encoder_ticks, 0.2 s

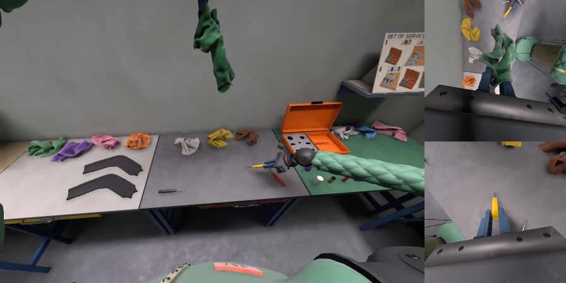R joints 34 80 -64 122 79 -29 -20, 598 -358 922, 39 55 -74, 82 -58 0, 15. L joints 116 24 -81 93 117 -102 -21, 698 -36 1546, -1 -9 -100, -100 9 0, 18. Torso joints 819. Base. Head -5 44. Camera 144 -12 1581, 71 -6 -70, -9 -100 0
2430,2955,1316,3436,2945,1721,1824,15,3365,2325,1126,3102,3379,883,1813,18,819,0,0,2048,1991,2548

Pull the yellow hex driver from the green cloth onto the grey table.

2424,2947,1313,3432,2931,1726,1830,11,3365,2325,1127,3102,3379,883,1813,9,819,0,0,2048,1991,2548
